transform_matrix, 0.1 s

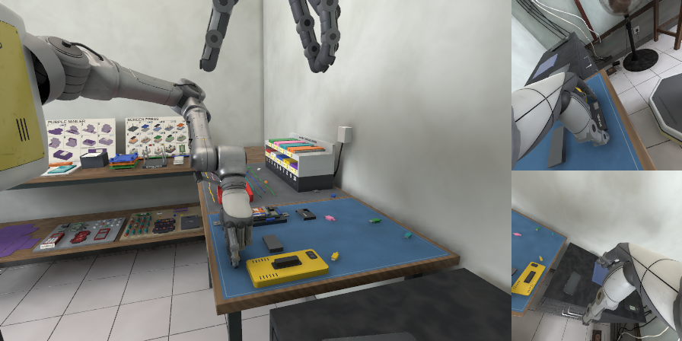R 514 -68 409, 0 0 -100, 100 0 0, 104, tips 9 -10 133, 25 112 135, 7 113 135, -11 113 131. L 449 184 16, -8 -4 -100, -28 96 -1, 50, tips 11 -5 134, 16 -96 135, 7 -47 81, -11 -44 72. Base. Camera 491 -381 364, 4 97 -25, 100 -4 -2
right matrix: 0.000 1.000 -0.002 0.514 1.000 0.000 -0.002 -0.068 -0.002 -0.002 -1.000 0.409; gripper: 0.104; thumb: 0.009 -0.010 0.133; index: 0.025 0.112 0.135; middle: 0.007 0.113 0.135; ring: -0.011 0.113 0.131
left matrix: -0.956 -0.281 -0.081 0.449 -0.279 0.960 -0.037 0.184 0.089 -0.013 -0.996 0.016; gripper: 0.050; thumb: 0.011 -0.005 0.134; index: 0.016 -0.096 0.135; middle: 0.007 -0.047 0.081; ring: -0.011 -0.044 0.072
base: 0.000 0.000 0.000

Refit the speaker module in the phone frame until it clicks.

right matrix: 0.000 1.000 -0.001 0.514 1.000 0.000 -0.002 -0.068 -0.002 -0.001 -1.000 0.409
left matrix: -0.956 -0.281 -0.082 0.449 -0.279 0.960 -0.037 0.183 0.089 -0.013 -0.996 0.015; gripper: 0.041; thumb: 0.012 -0.013 0.134; index: 0.016 -0.092 0.135; middle: 0.007 -0.047 0.080; ring: -0.010 -0.044 0.072
